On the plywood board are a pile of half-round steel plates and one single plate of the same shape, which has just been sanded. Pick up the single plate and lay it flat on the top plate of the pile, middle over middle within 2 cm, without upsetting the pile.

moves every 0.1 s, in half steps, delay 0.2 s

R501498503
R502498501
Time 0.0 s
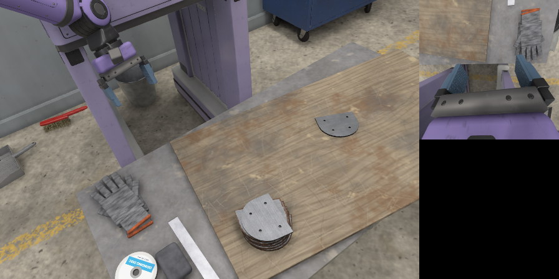C545 R439620405532590471424506436094e373498370

R505502498498498499500
R511506493
R519510488497496498500e523508488
R526514483495492497500e535510483
R535520478496492495500e541514480
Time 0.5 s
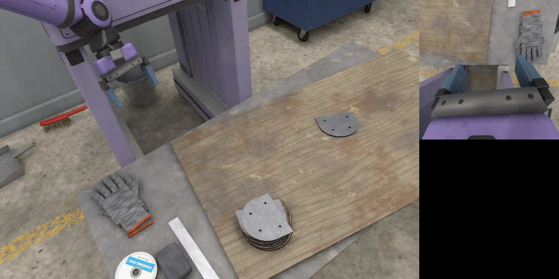C545 R441621404532590470425506435094e376499368

R545524473494490494500e549516479
R553526468494488494500e557520477
R562528468492486493500e565522475
R572532467492484493500e574526475
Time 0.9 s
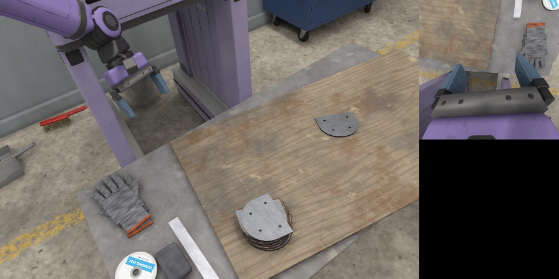C545 R448625399537588470429506430094e383502365

R580534467491484492500e580528476
R591536469492482491500e590532479
R597536474493480489500e593530481
R607536478493480489500e600534485
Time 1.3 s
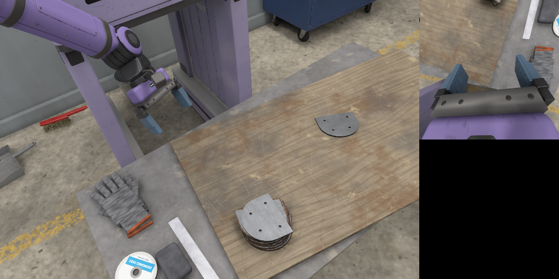C545 R464633391545584469438505422094e399507359

R615536484493480489500e606536491
R620536492493478489500e608536497
R623534498493478489500e608536504
R623532505493478489500e610536509
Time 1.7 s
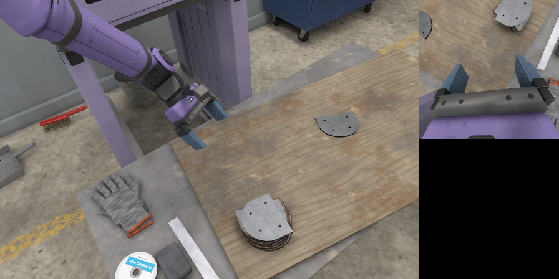C545 R487642386556578473451505413094e421515356

R627532515494478490500e612536517
R626530525494478490500e609538523
R622528532495478488500e603536529
R621526538495478488500e600536534
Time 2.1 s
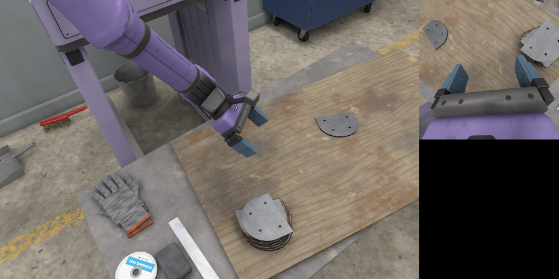C545 R518651388568571480468504405094e451525359

R615524544496480491500e596534538
R608522549498480492500e589532541
R600520554498480492500e584532543
R591518554496482491500e576530545
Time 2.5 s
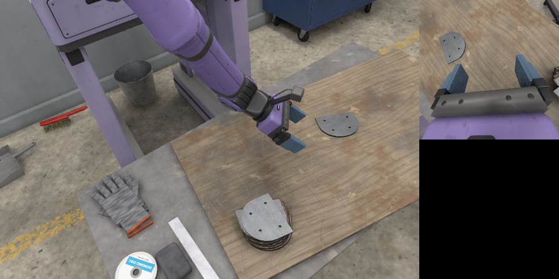C545 R543657396575565490484503401094e473532367

R582516553497484494500e567528545
R573514553498486495500e559524542
R564512550498488495500e551522540
R554510547498488495500e544520536
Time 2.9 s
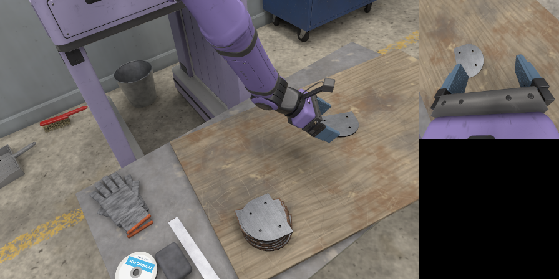C545 R561661406579561498497502400094e485537374

R545506542498490496500e537516532
R534506533499492497500e529512526
R525504525499494497500
R517502519
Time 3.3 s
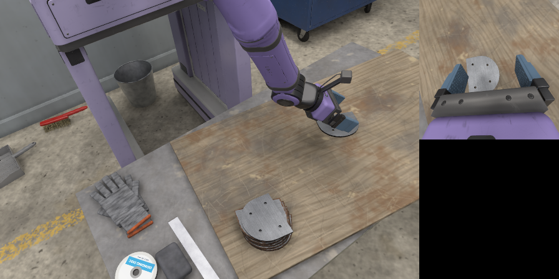C545 R574664416581558505506500400094e495541382

R510500510
hold
hold
hold
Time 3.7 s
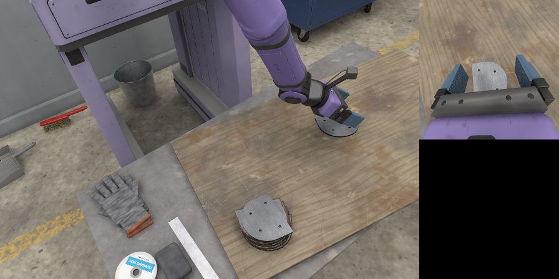C545 R578665421582557507508500400094e498543386

hold
hold
R497496501500498500500
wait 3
R504508505
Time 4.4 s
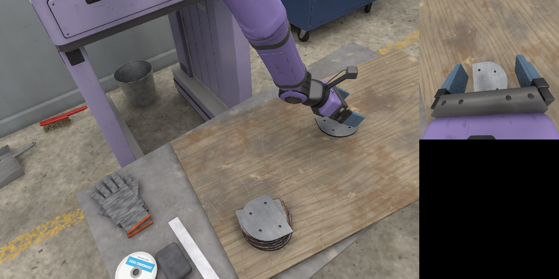C545 R578665421582557508509500400094e498543385

R507522511
R510534515
R512538516
R509536512e507536525
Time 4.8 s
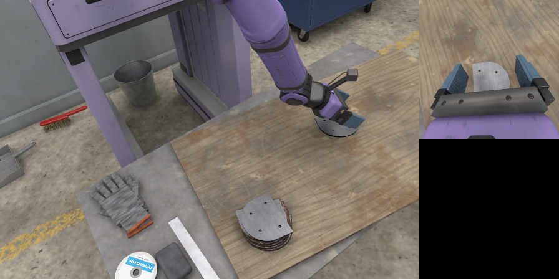C545 R579668422581557508509500400094e498545387

R505530507e505528519
R500522504
R497512501
R490506497
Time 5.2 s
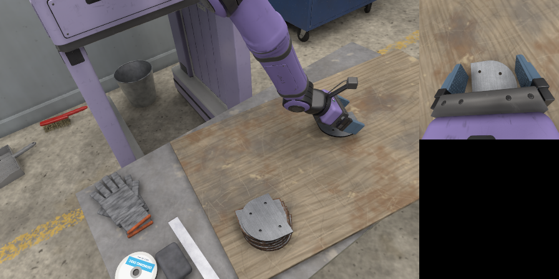C545 R580676424581557508509500400094e499553392

R486502497
R483502497
R486500497
R489498499
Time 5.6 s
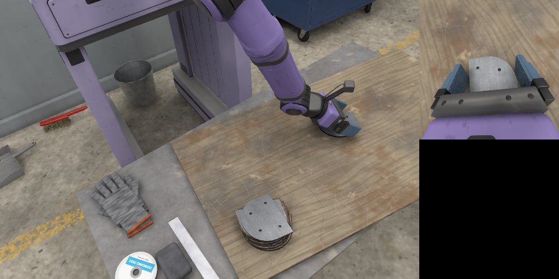C545 R578677423582557508509500400094e498555391

R494498499
R497498501
hold
R499498502500498500460
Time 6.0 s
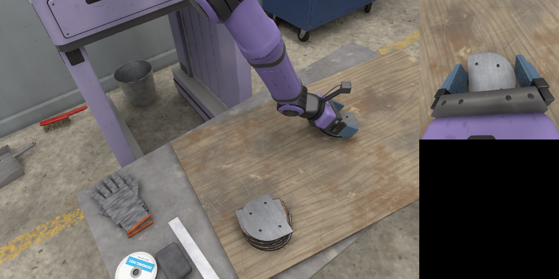C545 R577678423582557508509500400094e497555390

R499498502500498500460
R500498500500500500460
hold
hold
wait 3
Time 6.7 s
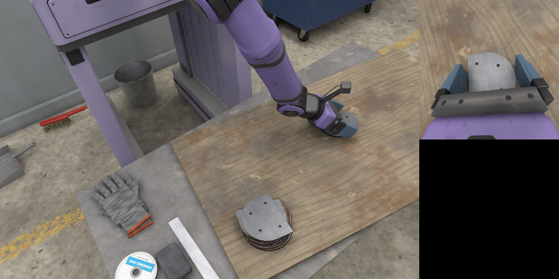C545 R577678423581558508510500400093e497555390

R495482497
R490466490
R477456471500504500500e490456469
R461452455500508500500e479450460
R448454438500516500500e462454453
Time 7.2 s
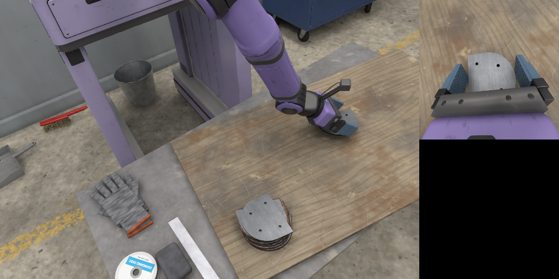C545 R575673421581558508509500400093e496552388

R439460424500520500500e451462452
R434470417500522500500e446470453
R433474416498524499500e443476459
R432480418500524500500e441480462
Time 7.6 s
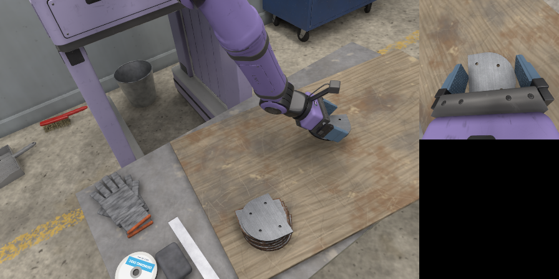C545 R563665407582558498497500400093e489542378

R431482415500524500500e440482464
R433486416500524500500e440486468
R432488418500524500500e441488471
R432492418500522500500e441490474
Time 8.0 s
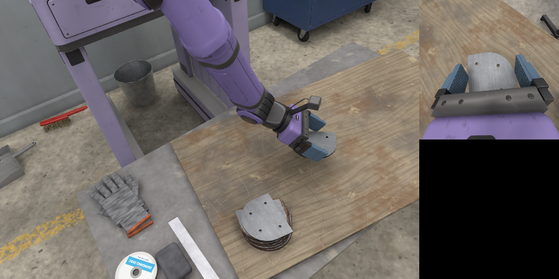C545 R547661385579558481476500403093e472536368

R431494415498522499500e442492476
R429496414500524500500e442494481
R430498417500524500500e444496482
R430502417500524500500e444500485
